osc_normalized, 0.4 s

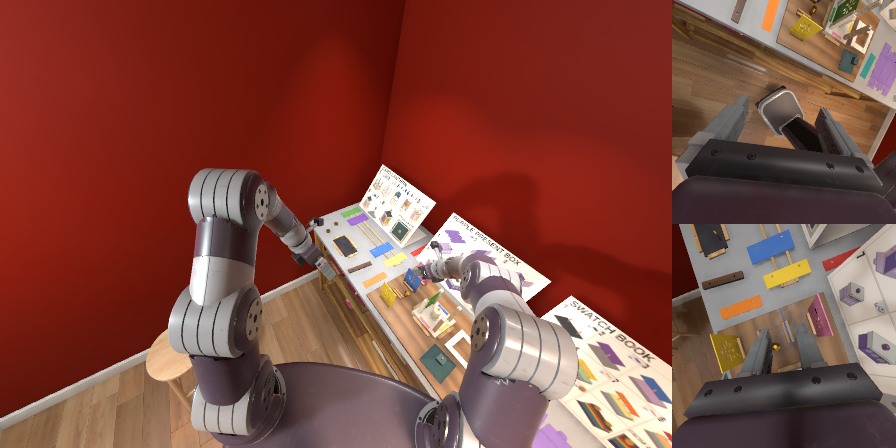R 597 -238 176, 46 26 -85, 50 -87 1, 36. L 430 135 345, 5 -41 -91, -63 -72 29, 94. Base. Camera 24 14 968, 70 12 -71, 18 -98 0

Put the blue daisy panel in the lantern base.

[0.039, 0.031, -0.039, -0.005, 0.001, 0.236, 0.24, 0.000, 0.000, 0.000, 0.000, 0.000, 0.000, -1.00, 0.000, 0.000, 0.000]
